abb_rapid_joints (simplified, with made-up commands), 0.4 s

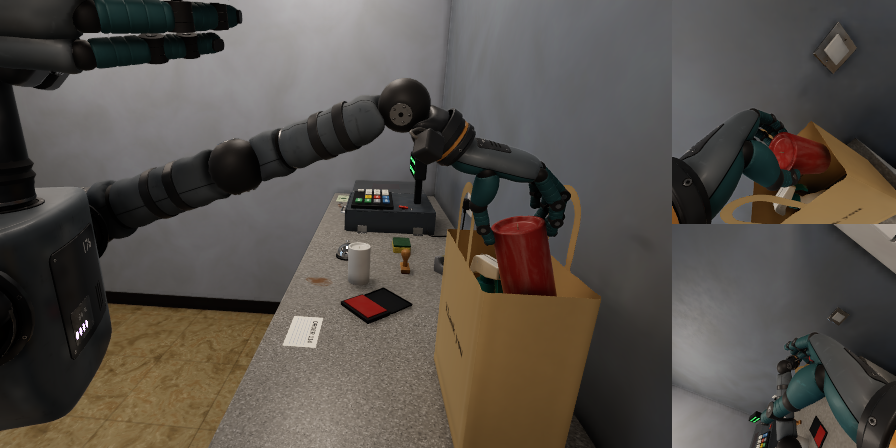R joints 39 99 50 137 -80 67 -29, 252 -160 603, 55 82 16, 83 -56 -4, 96, tips 15 -12 123, 21 106 124, 4 106 125, -13 107 122, -28 104 102. L joints 109 -14 -77 23 69 -59 10, 655 -87 366, 35 5 -93, -84 46 -29, 57, tips 15 -11 124, 21 -83 125, 4 -84 126, -13 -79 121, -27 -79 109. Torso joints 813. Camera 300 -471 517, 26 92 -30, 96 -27 1
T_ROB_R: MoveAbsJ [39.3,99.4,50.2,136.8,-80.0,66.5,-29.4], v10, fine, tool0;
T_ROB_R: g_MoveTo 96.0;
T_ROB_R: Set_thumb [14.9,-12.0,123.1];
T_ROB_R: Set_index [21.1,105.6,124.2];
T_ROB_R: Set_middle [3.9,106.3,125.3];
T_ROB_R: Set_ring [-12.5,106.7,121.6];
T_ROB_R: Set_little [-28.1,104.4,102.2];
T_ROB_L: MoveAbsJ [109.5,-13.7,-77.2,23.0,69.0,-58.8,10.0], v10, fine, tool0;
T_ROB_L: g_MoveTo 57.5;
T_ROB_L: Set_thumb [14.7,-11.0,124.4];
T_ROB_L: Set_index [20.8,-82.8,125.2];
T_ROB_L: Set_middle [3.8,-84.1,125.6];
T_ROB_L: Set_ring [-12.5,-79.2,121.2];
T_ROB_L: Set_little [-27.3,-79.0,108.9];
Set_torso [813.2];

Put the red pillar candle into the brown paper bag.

T_ROB_R: MoveAbsJ [39.5,99.0,50.4,137.1,-80.0,66.9,-29.4], v10, fine, tool0;
T_ROB_L: MoveAbsJ [100.2,-14.3,-80.3,23.3,66.7,-54.5,11.7], v300, fine, tool0;
T_ROB_L: g_MoveTo 42.6;
T_ROB_L: Set_thumb [14.9,-40.1,118.6];
T_ROB_L: Set_index [20.4,-66.2,123.1];
T_ROB_L: Set_middle [4.1,-74.7,124.2];
T_ROB_L: Set_ring [-12.1,-76.3,121.4];
T_ROB_L: Set_little [-27.3,-79.2,109.0];
Set_torso [814.6];
